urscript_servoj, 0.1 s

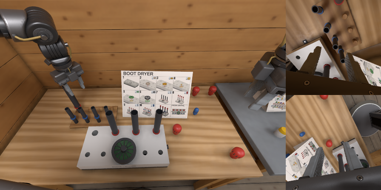R joints 144 39 -118 126 -73 37 91, 409 -269 425, 1 0 -100, -99 14 -1, 40. L joints 121 47 -124 104 -75 18 24, 507 383 285, 0 -1 -100, 88 -48 0, 50. Torso joints 820. Base. Camera 129 11 696, 68 10 -73, 14 -99 0
servoj([2.5146, 0.6732, -2.0624, 2.1916, -1.2695, 0.6529, 1.5818]) # right
rq_move(161) # right
servoj([2.1178, 0.8275, -2.1595, 1.8180, -1.3121, 0.3113, 0.4187]) # left
rq_move(139) # left
set_torso([0.820])
set_base([0.000, 0.000, 0.0000])

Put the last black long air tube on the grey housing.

servoj([2.5157, 0.6741, -2.0631, 2.1908, -1.2708, 0.6541, 1.5795]) # right
servoj([2.1141, 0.8410, -2.2185, 1.6360, -1.3181, 0.3323, 0.2178]) # left
set_base([0.000, 0.000, 0.0001])
